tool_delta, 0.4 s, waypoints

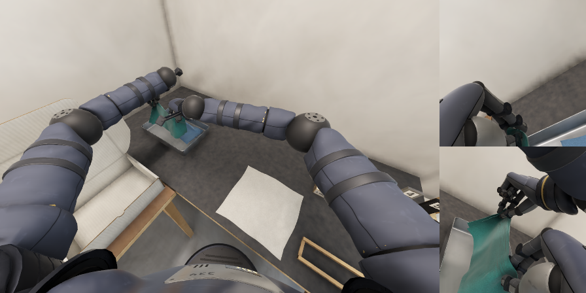R -184 410 499, -19 94 28, -54 -34 76, 0, tips 18 43 123, 23 56 126, 6 52 124, -10 43 56, -22 42 51. L -324 410 619, -23 97 12, 86 26 -44, 0, tips 14 -38 124, 25 -48 125, 6 -50 125, -10 -43 56, -22 -42 51. Base. Head 5 50. Camera 1437, 0 77 64, 100 0 0

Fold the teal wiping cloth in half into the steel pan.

R500496507501499504500t499514494i499490496m500494497r500500500l500500500 L499500493497500501500t503481493i496508496m499509495r500500500l500500500 B500500500 E501500
